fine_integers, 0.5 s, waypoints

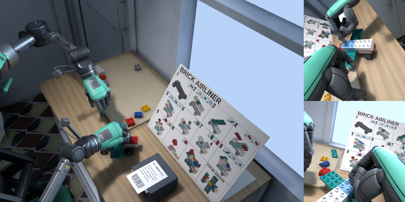R 539 36 937, 23 58 -78, 83 30 47, 0, tips 21 44 80, 17 48 124, 6 44 75, -10 40 66, -22 39 60. L 457 144 943, -1 0 -100, -59 80 1, 35, tips 15 -10 125, 15 -77 126, 7 -44 74, -10 -41 66, -21 -39 59. Base. Camera 622 -628 1717, 4 72 -69, 100 -6 0
53905,3568,93666,-14942,-24435,-9916,0,2122,4392,8026,1735,4777,12418,606,4362,7466,-980,3997,6643,-2195,3859,5964,45678,14431,94306,9802,-29799,-74,3528,1486,-1007,12451,1480,-7678,12551,661,-4392,7368,-1011,-4068,6553,-2111,-3942,5928,0,0,0

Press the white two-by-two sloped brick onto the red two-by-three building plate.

51889,3788,94041,-23566,-21910,-8680,0,2101,4449,7983,1687,4734,12471,604,4361,7456,-978,3997,6634,-2193,3859,5956,42676,25307,94272,20054,-24063,-147,2828,1486,-1793,12447,1486,-7556,12552,661,-4392,7378,-1017,-4070,6477,-2165,-3929,5924,-2,-2,3
